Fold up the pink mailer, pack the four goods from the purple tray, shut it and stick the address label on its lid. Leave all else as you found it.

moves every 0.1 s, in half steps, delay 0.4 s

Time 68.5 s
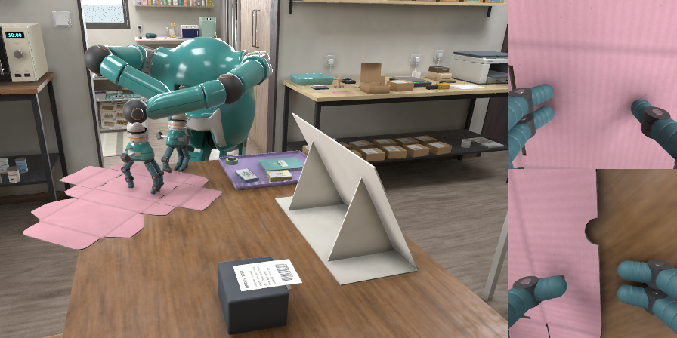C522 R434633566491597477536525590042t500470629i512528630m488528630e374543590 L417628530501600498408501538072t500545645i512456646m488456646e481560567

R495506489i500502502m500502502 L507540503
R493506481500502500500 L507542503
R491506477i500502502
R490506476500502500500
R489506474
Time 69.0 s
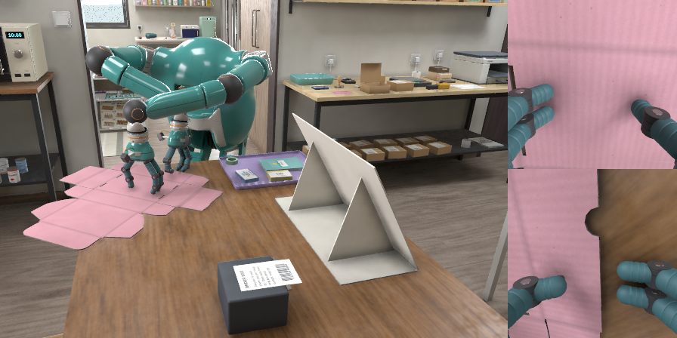C522 R435633565491597477536524590041t500470629i512528630m488528630e374543590 L417628530501600498408501538072t500545644i512456646m488456646e481560567

R490506476e500496500
R491506482498502501500
hold
Ri500497501m500497500
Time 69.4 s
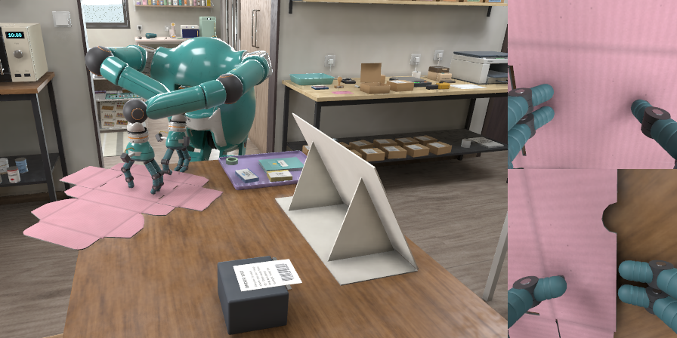C522 R434633561491597478537524590043t500470629i512530631m488530631e374543590 L417628530501600498408501538072t500545644i512456646m488456646e481560567

Ri500496501m500495500
Ri500495500
R493510485i500494500m500494499
R491506482i500494500m500493499
R489486479i500493500
R486462473m500492499
R483452466i500491498m500491498
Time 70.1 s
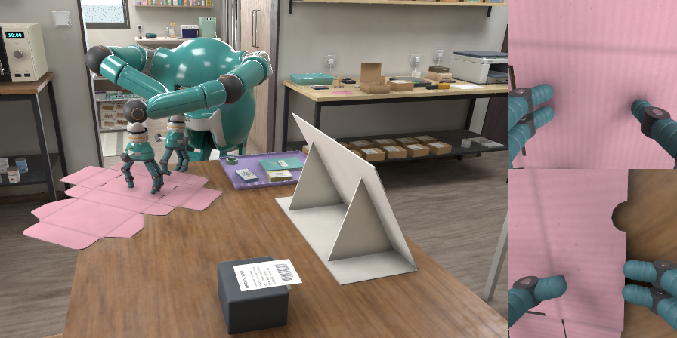C522 R433632560491597478538523590046t500470629i512533631m488533631e374543590 L417628530501600498408501538072t500545644i512456646m488456646e481561567

R481454458i500489498m500489497
R481472462i500487497m500487496
R486488473i500486496m500486496
R493482500493502504500i500486497m500486496
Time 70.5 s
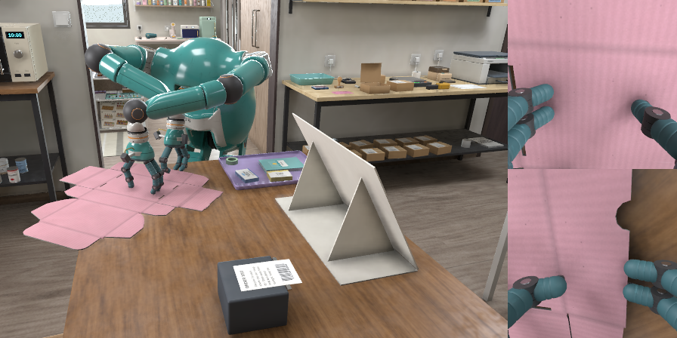C522 R433630559491597479538523590047t500470629i512534632m488534632e373541590 L417628530501600498408501538072t500545644i512456646m488456646e481561566

R492472526490502504500i500488497m500487497
R473490547490500504500
R446520557493500504500i500503501m500503501e458486516
R433538558495500503500i500507502m500508502
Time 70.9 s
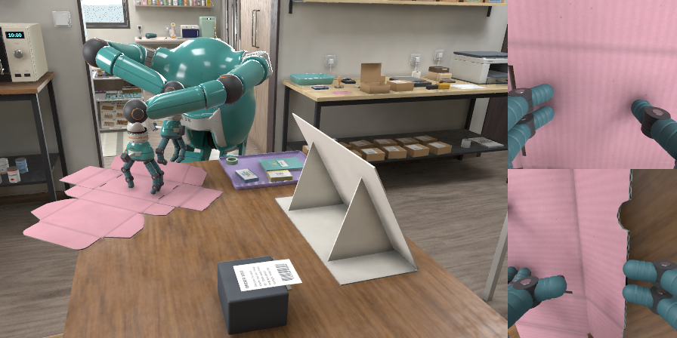C522 R432621556491597479538523590045t500470629i512532631m488532631e372537591 L417628530501600498408501538072t500545644i512456646m488456646e481561567

R434542553496500500500i500508502
R444552539500500500500m500505501
R458558519504500500500
R474542495506500499500e482522504
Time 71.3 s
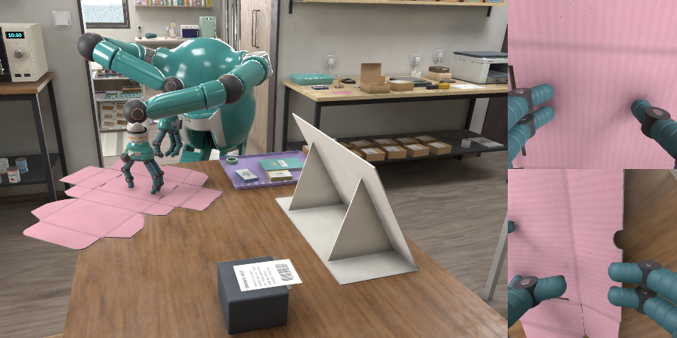C522 R426619565488595472537530588034t500470629i512521628m488521628e366532594 L417629530501600498408501538072t500545644i512456646m488456646e481561566

R484518477508500497500e489504505
R487506471508500497500e493500504
R490504473505500497500e493498504
R494502483e495498503
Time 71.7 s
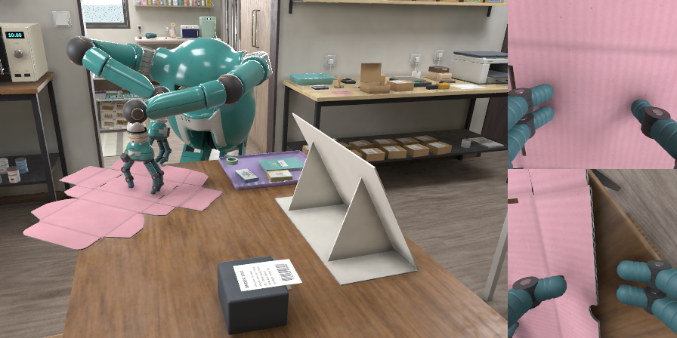C522 R415628574488595470537532587041t500470629i512528630m488528630e356538596 L417629530501600498408501538072t500545644i512456646m488456646e481561566

R497502492502500499500e498500501
hold
hold
hold
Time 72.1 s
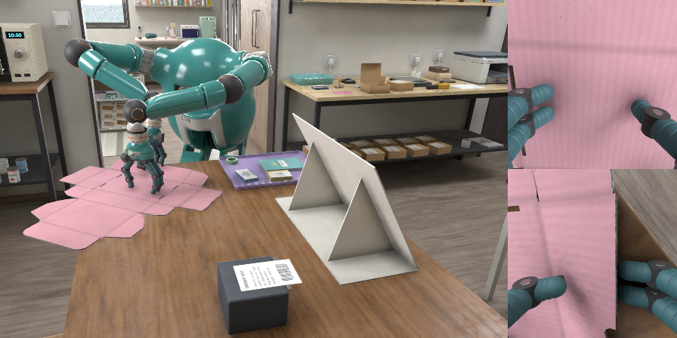C522 R411632570490596475538527589042t500470629i512529630m488528630e354538597 L417629530501600498408501538072t500545644i512456646m488456646e481560567

hold
R500504496
R499506494
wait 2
R493482481495500503500
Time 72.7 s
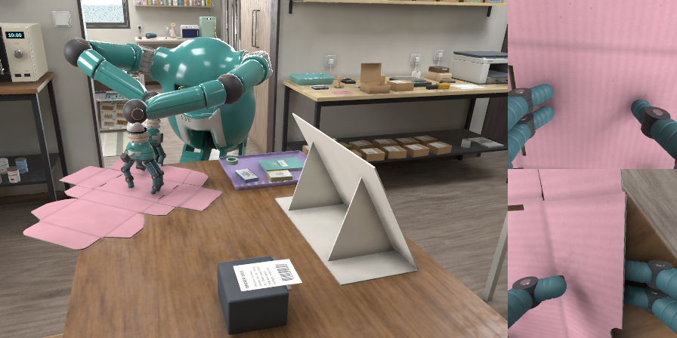C522 R411632569490597476538526589042t500470629i512529630m488528630e354538598 L417629530501600498408501538072t500545644i512456646m488456646e481560567

R485460465491500505500
R482452455492500503500
R480456449
R475468440
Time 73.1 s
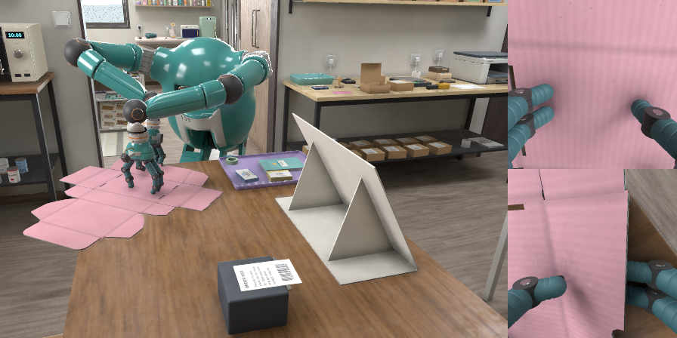C522 R410633568490597476538526589042t500470629i512529630m488528630e354538598 L417629530501600498408501538072t500545644i512456646m488456646e481560567

R472484432
R470504429i500496499m500496499e501508497
R473518434m500495499e507512493
R483518457i500495499
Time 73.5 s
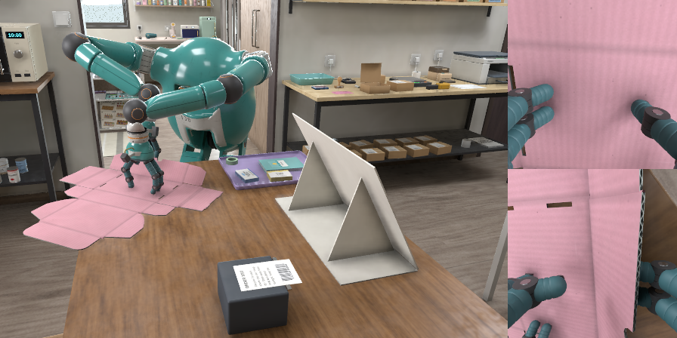C522 R408624562488595471537531588045t500470629i512531631m488532631e352533600 L417629530501600498408501538072t500545644i512456646m488456646e481560567

Rm500495499
Ri500495500m500495500 L505542504
Ri500496500
Rt500499501
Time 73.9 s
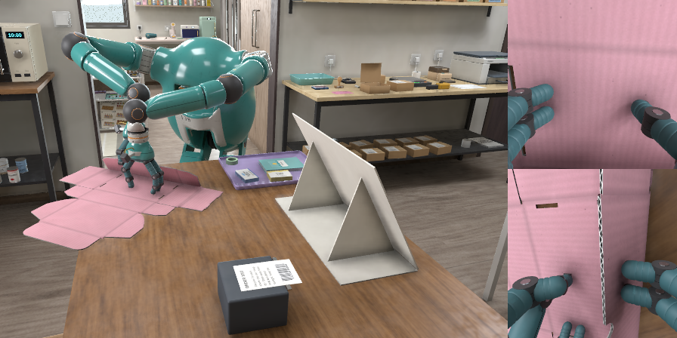C522 R402622549488595472537531588045t500470629i512532631m488532631e352534600 L417629530501600498408501538072t500545644i512456646m488456646e481560567

hold
R501500497m500498500
R512484523
R519470554t500499500i500499500m500499500
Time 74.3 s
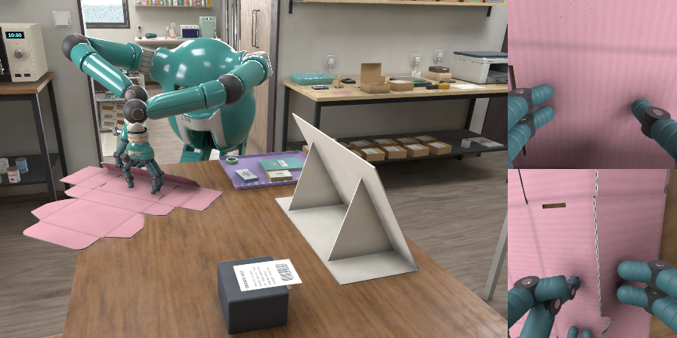C522 R401623546488595471537531587041t500471629i512529630m488528630e352535599 L417629530501600498408501538072t500546644i512456646m488456646e481561566

R509470575
R487476581i500501500
R467488584503500501500i500502500m500501500e456478539
R456498584t500501500m500502500e450484545
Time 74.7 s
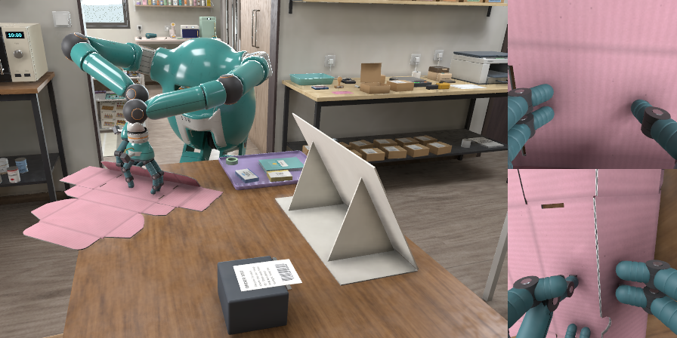C522 R402621549488595471537531587040t500470630i512527630m488527631e351533600 L417629530501600498408501538072t500545644i512456646m488455646e481561566

R453508583e451490547
R457516583
R462526580
R467538572
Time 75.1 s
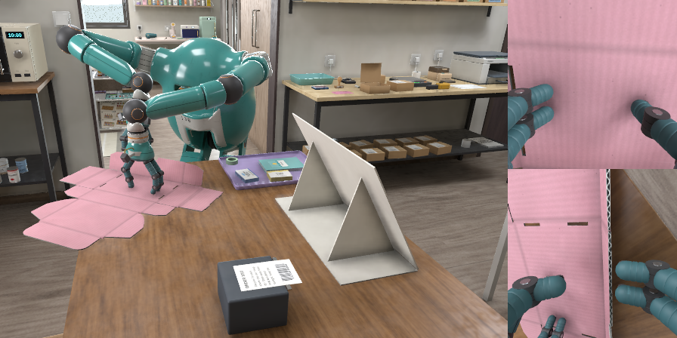C522 R400615566488595471537532587041t500469630i512527630m488527631e344528607 L417629530501600498408501538072t500545644i512456646m488455646e481561566

R474558542
R480566505e495538491
R476538465e499516498
R470500436e490490514
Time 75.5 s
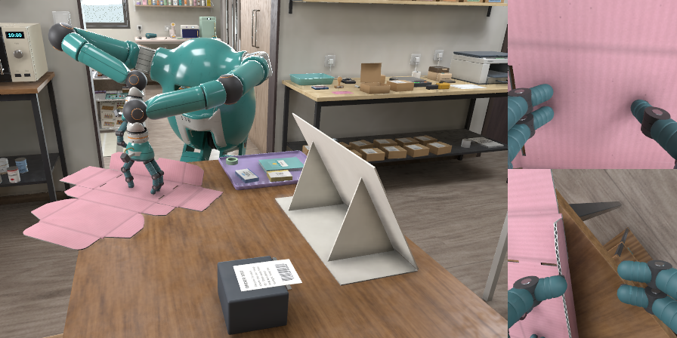C522 R391618585488595471537531587042t500470630i512529630m488529631e334528616 L417629530501600498408501538072t500545644i512456646m488455646e481561566

R468482426e493482516
R473480422t500499500e501480506
R487484430
R505482431
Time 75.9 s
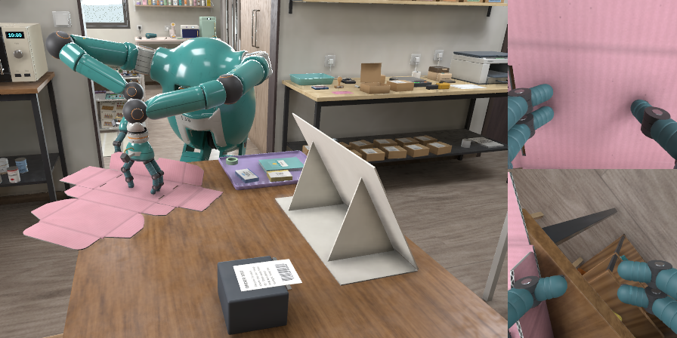C522 R387628590488595471537531588042t500470630i512529630m488529631e330534617 L417629530501600498408501538072t500545644i512456646m488455646e481561566

R527492445
R546498457t500499500
R557506474
R555510487e541504460
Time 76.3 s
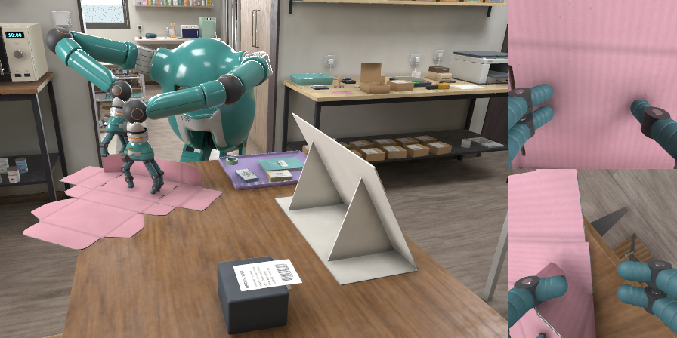C522 R381625575488595472537531588041t500471630i512529630m488529631e330531618 L417629530501600498408501538072t500545644i512456646m488455646e481561566

R535508495e526500477
Re509500492
hold
hold
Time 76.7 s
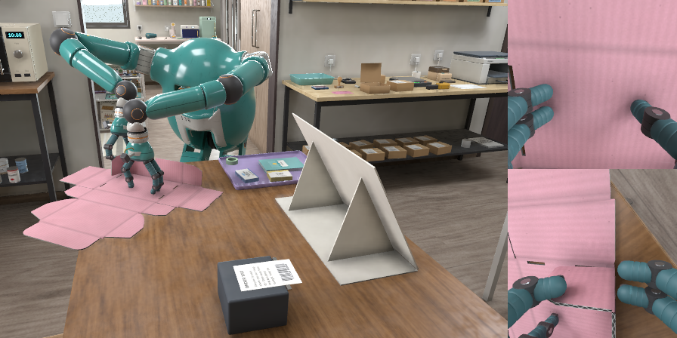C522 R389623564488595472537531588042t500469629i512529630m488529631e338532610 L417629530501600498408501538072t500545644i512456646m488455646e481561566

hold
R510504496t500505500i500496500m500496500
R520506495t500506500i500495500m500495500
R523506495i500495500m500495500
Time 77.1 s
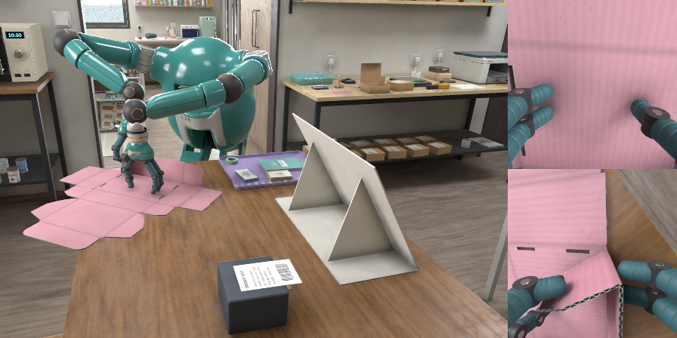C522 R394623564488595472537531588043t500469629i512529630m488529631e342532607 L417629530501600498408501538072t500545644i512456646m488455646e481560567

R522506498t500498500i500495500m500495500
R519506500i500495500m500495500
R515506502i500495500m500495500
R511506503i500495500m500495500
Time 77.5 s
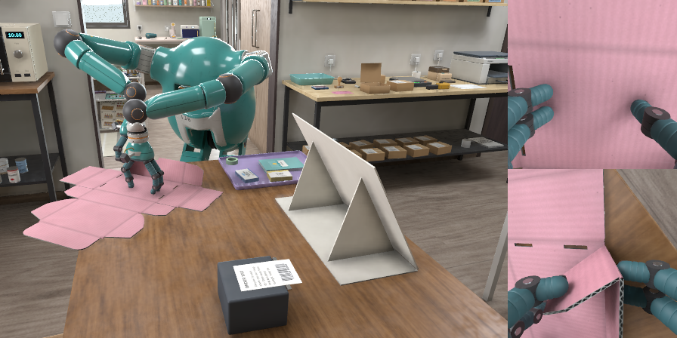C522 R396624564488595471537531588037t500472629i512526630m488526631e343532606 L417629530501600498408501538072t500545644i512456646m488455646e481560567

R509506504i500495500m500495500
Ri500495500m500495500
Ri500495500m500495500
Ri500495500m500495500
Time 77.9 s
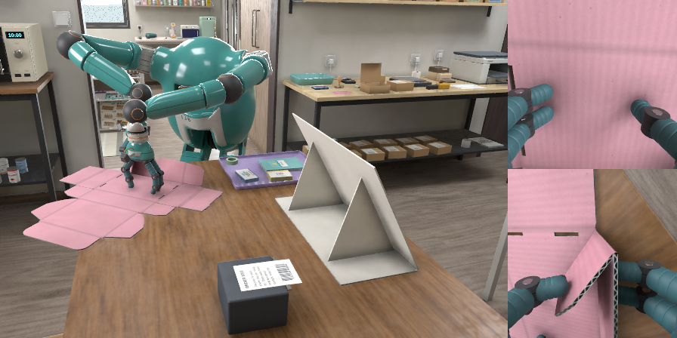C522 R400625564488595471537531588033t500471630i512521630m488521631e346533603 L417629530501600498408501538072t500545644i512456646m488455646e481560567

Rt500508499i500498499m500498499
Rt500515495i500494496m500494496
Rt500521491i500490493m500489493
Rt500518491i500487492m500487492
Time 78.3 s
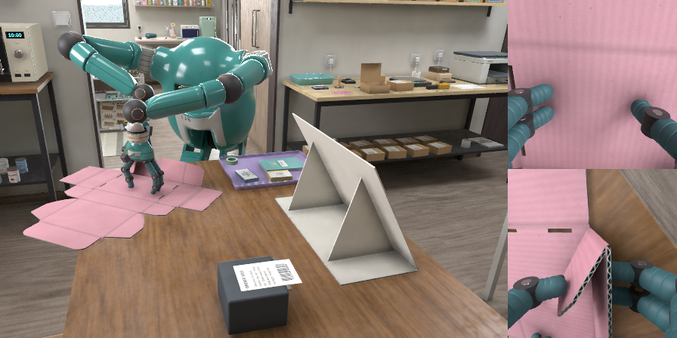C522 R402625565488595471537531588029t500470630i512515631m488516631e347533603 L417629530501600498408501538072t500545644i512456646m488455646e481560567

Rt500512495i500487494m500487494
Rt500509497i500489496m500488495
Rt500510497i500488496
Rt500512494i500487493m500487492
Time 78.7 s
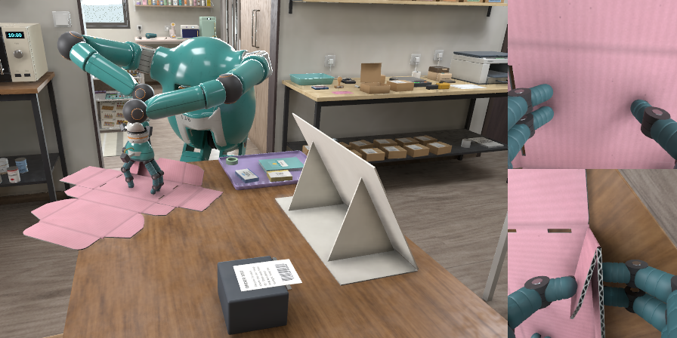C522 R402625565488595471537531588016t500479628i512512629m488512629e347533603 L417629530501600498408501538072t500545644i512456646m488455646e481560567

Rt500513493i500487492m500486491
Rt500516492i500484491m500483490 L507538503
L507520503
L508500505
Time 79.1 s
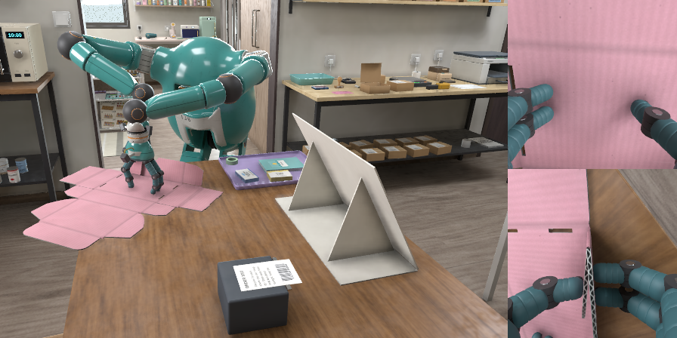C522 R402625565488595471537531587005t500486626i512507628m488507629e347533603 L417629530501600498408501538072t500545644i512456646m488455646e481560567

R498508501500496500500 L509492511501494497500
R497508507500490500500e498496504 L510490513500490500500
R495508510503488501500 L508490514500490500500t500501501i500499500m500499500
R494508513503488501500 L508492514500490500500
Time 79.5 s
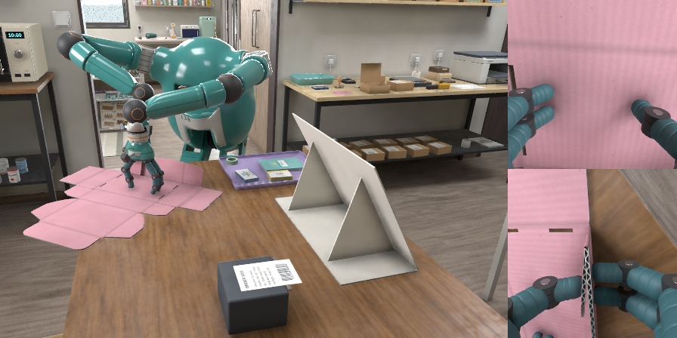C522 R402624565488595471537531587004t500485627i512506629m488506630e347533603 L417628530501600499407502538072t500546645i512457647m488456646e481560567

R492508514503488501500 L507490515500488500500t500501500
R492508514503488501500 L507496515500490500500
R495508508500492500500 L504508510500494500500
R498508504 L502524503
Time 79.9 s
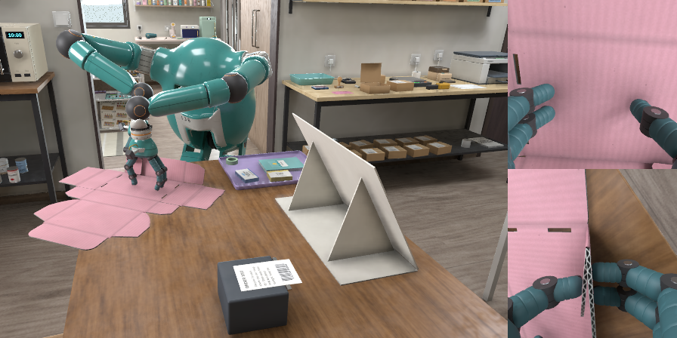C522 R401624566490595470532531590004t500485628i512506630m488506630e346532604 L419626533502600499405502532072t500545645i512457647m488456647e485559565

R498506504503498501500 L500530500
L500528500
L500522500
Rt500517490i500484489m500484488
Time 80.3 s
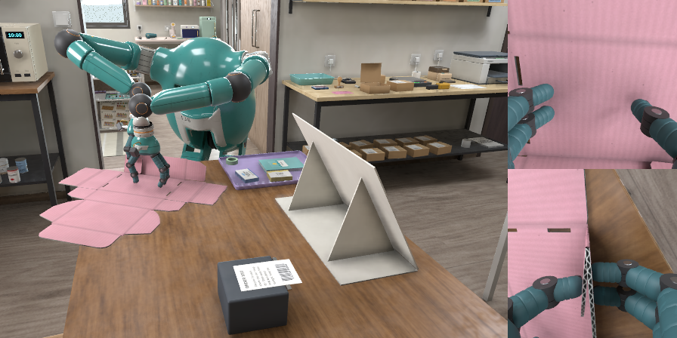C522 R401624568492595469526532591004t500485628i512506630m488506630e344532605 L420626536502600499403502526073t500546645i512456647m488456647e488558565

Lt500501501m500501500
hold
Rt500513493i500488492m500487491 Lt500502501
R496504498t500505498i500496497m500495497
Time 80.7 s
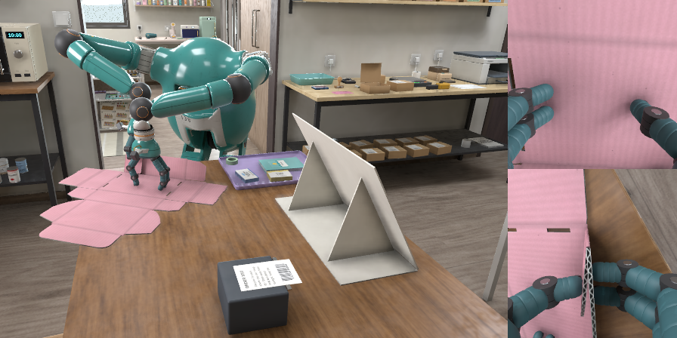C522 R401624568492595469525532591004t500485628i512505630m488506630e344532605 L420628536501600499403502526072t500544645i512456647m488455646e488560565

R494502494t500499500i500501500m500501500 Lt500502501
R492500491t500498500i500502500m500502500
R491498489t500496500i500503500m500503500
R491494489500502500500t500495500i500504500m500504500 Lt500503501m500502501
R491488489t500488501i500517499m500517499
R487472494t500481501i500523498m500523498
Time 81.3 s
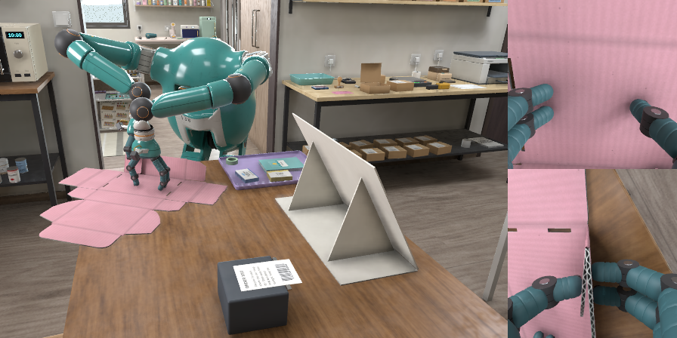C522 R400624568492595470525531592005t500485628i512506630m488506631e344532606 L420628536501600499403501526072t500544645i512456646m488455646e488560565

R482458497502498499500t500481501i500523498m500524497
R474454495503486501500t500492501i500510500m500511499e474468535 L502522499501500497500
R464456487506472501500t500501500i500501501m500501501 Lt500504501
R457468477508460502500t500507500
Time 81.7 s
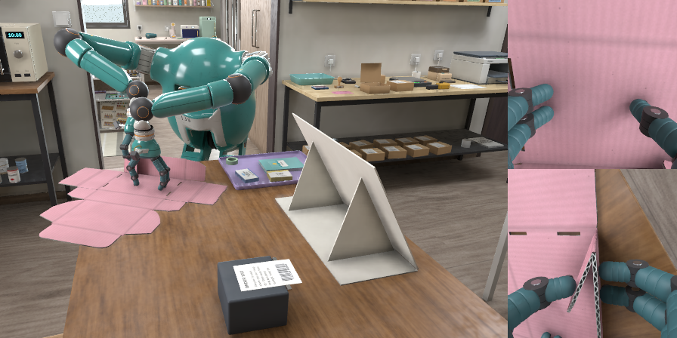C522 R398622566492595470526531591024t500475629i512517630m488517631e343531606 L420628536501600499403501526072t500545645i512456647m488455646e488560565

R455482469510452501500t500505501i500498500m500497500 Li500499500
R454490467512448500500t500510498i500494498m500493498 L500522500
R453492466510446501500t500501500i500499500m500499500
R455496465508446502500t500506497i500495499m500495499
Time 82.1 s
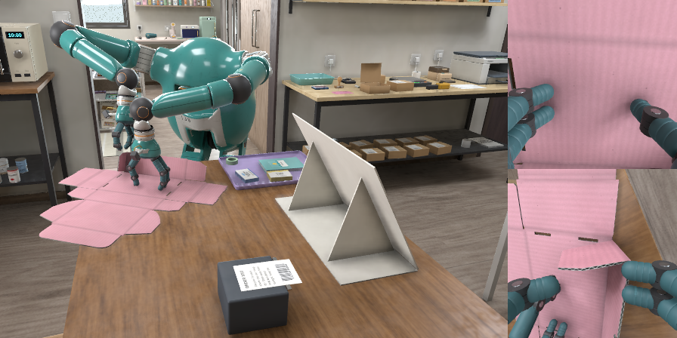C522 R392612564495596472512528595050t500464630i512531630m488532630e337525614 L420628536501600499403501526072t500545646i512456647m488456647e488560565

R457500461507444500500t500498500i500502501m500502501e492514503 Lt500504500
R460506454503444498500i500502501m500502501e496514498 Li500499500
R461512451498446497500t500497501
R462518446494446494500
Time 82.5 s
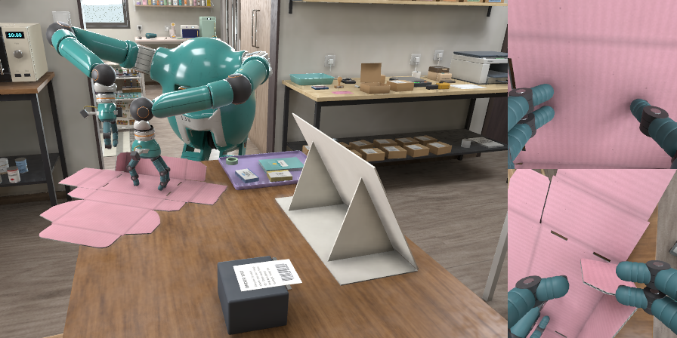C522 R382609558504598480475520595039t500471629i512527629m488527629e331527619 L420628536501600499403501526072t500545646i512456647m488456647e488560565

R464524442492446491500
R467526438491446489500
R467528438489448490500 Li500499500
R468532437489448490500
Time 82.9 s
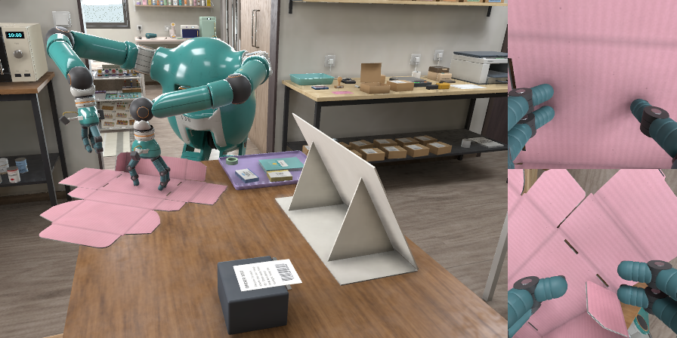C522 R375610550512598485443519580041t500470629i512528630m488528630e330531619 L420628536501600499403501526072t500545646i512456647m488456647e488560565

R470540441489450486500
R476558458487464480500
R485568479488482477500
R492546491492494486500
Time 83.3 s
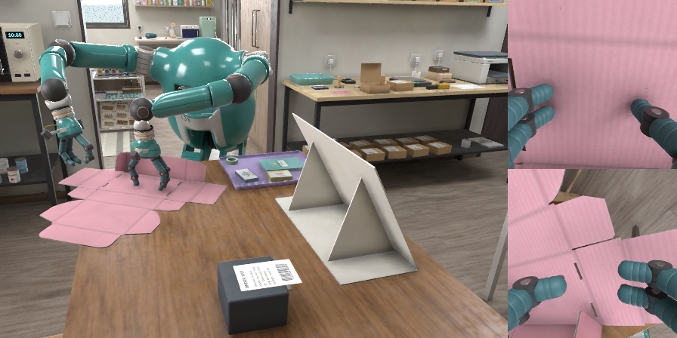C522 R367616536527596488417529547042t500470629i512529630m488529630e332541614 L420628536501600499403501526072t500545645i512456647m488456647e488560565

R497516495497500495500
Lt500504500
hold
R499506498
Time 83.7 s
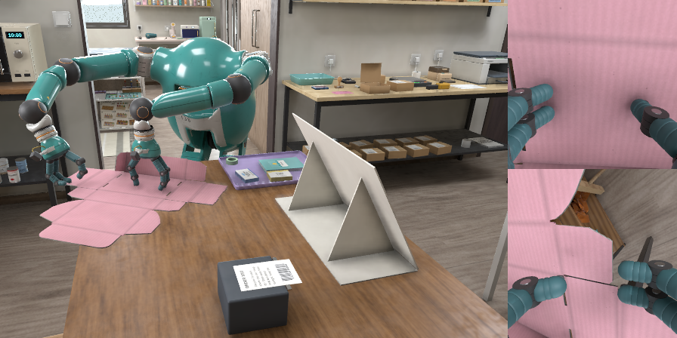C522 R363628529543590489414545525042t500470629i512529630m488529630e336556608 L420628536501600499403501526072t500545645i512455647m488456647e488560565

R498524497498500497500 L500526500m500501501
R501542494497500492500 L500530500t500504501i500500501
R511538491497500492500
R525524487500500496500
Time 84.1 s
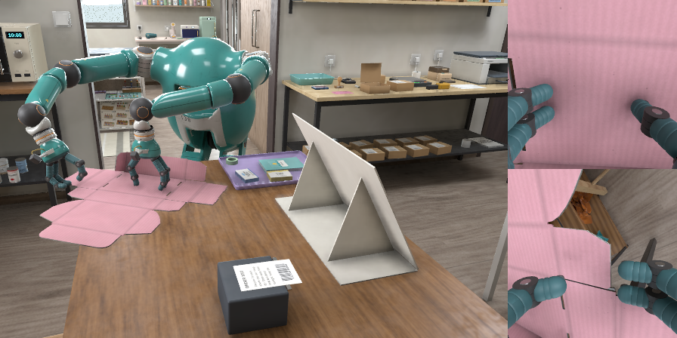C522 R363628529544589488414546524042t500470629i512529630m488529630e336558608 L420628536501600499403501526073t500545645i512455646m488456647e488560565

R534508486501500502500 Li500501500
R535496485503500508500 Lt500505501
R529480489506500517500
R519466493510500527500e522446479
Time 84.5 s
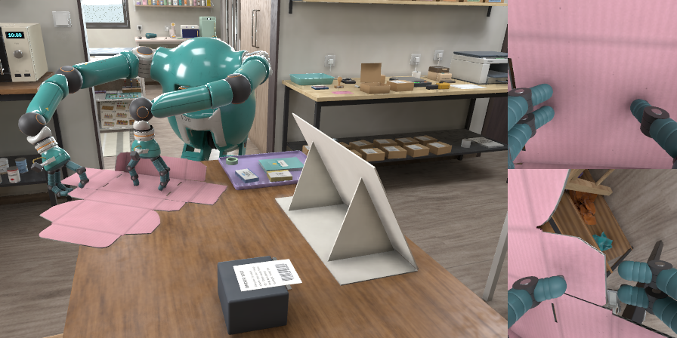C522 R365635528548587486416550523042t500470629i512529630m488529630e337563608 L420628536501600499403501526072t500545645i512455647m488456647e488560565

R523454491507500526500
R532452487504500518500
R544460484504500510500
R555472482m500499500
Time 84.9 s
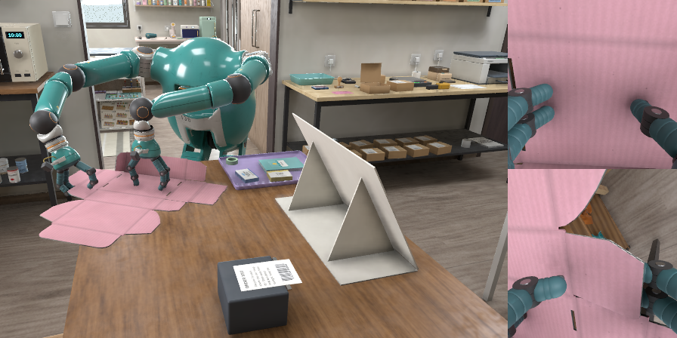C522 R372633526542590488413544524043t500470629i512529631m488529631e341561604 L420628536501600499403501526072t500545645i512455647m488456647e488560565

R560490479i500499500 Li500501500
R560506479
R557522481 Lt500505501
R548534482
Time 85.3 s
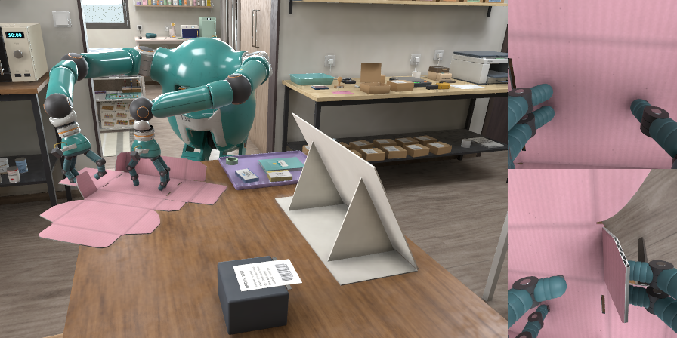C522 R380623524528595492408530526043t500470629i512530631m488530631e347551600 L420628536501600499403501526072t500545645i512455647m488456647e488560565

R532542487m500498499
R521540492
R510526494
Rm500500501
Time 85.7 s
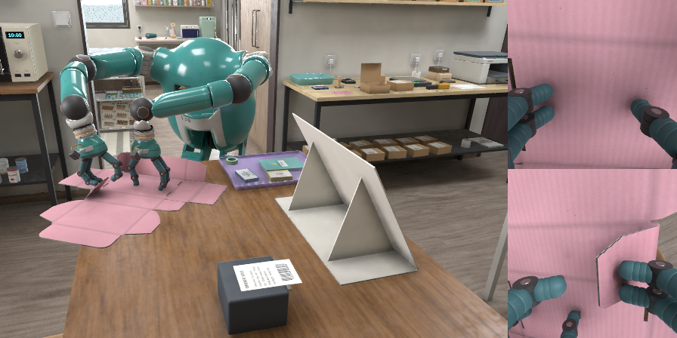C522 R393624520528596492408530526043t500470629i512529631m488530631e355551595 L420628536501600499403501526072t500545646i512455647m488456647e488560565

hold
Li500502500m500500501
R494500499i500501500m500501500 Lt500506500
R474474504
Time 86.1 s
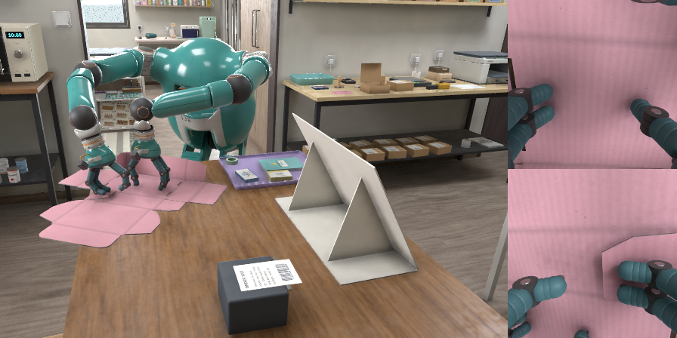C522 R397630519528596492408529526042t500470629i512529630m488528630e360556593 L420628536501600499403501526072t500545646i512455647m488456647e488560565

R451448512
R432442523501500502500 Lt500505500
R426452536e436454537 Li500501500
R432464554502500503500 Lm500499500
R439476568503500505500
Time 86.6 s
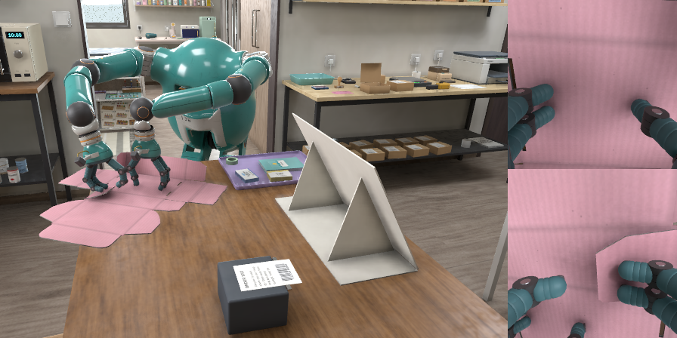C522 R393626520528596492408529526043t500470629i512529630m488529630e358554594 L420628536501600499403501526072t500546645i512456646m488456646e488560565

R438494571
R433508570502500503500 Lt500505501
R431518566 Lm500499501
R431522566 Lt500504501
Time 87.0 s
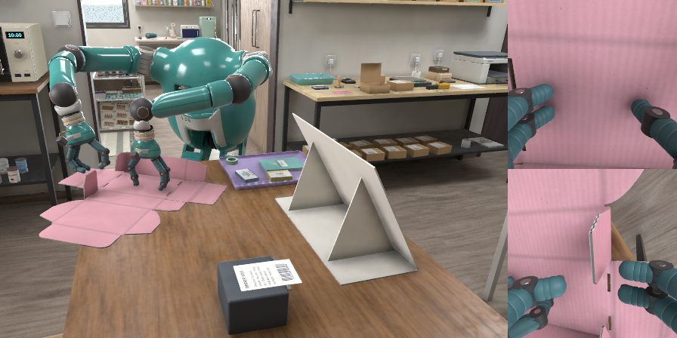C522 R379616530526596492407527526043t500470629i512530630m488529630e344544602 L420628536501600499403501526073t500545645i512456646m488456646e488560565

R436534561 Li500501501
R443546552503500501500e466504544
R454556540
R467560527 Li500502501
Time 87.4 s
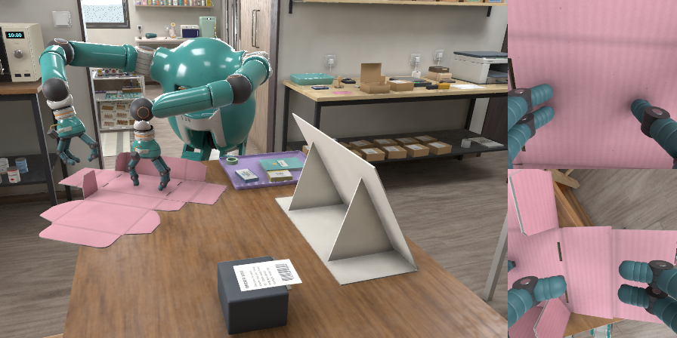C522 R364617546524597492407525527043t500470629i512530630m488529630e329540616 L420628536501600499403501526073t500545645i512456646m488456646e488560565

R482554513
R496540500 Lm500500502
R501524497
hold
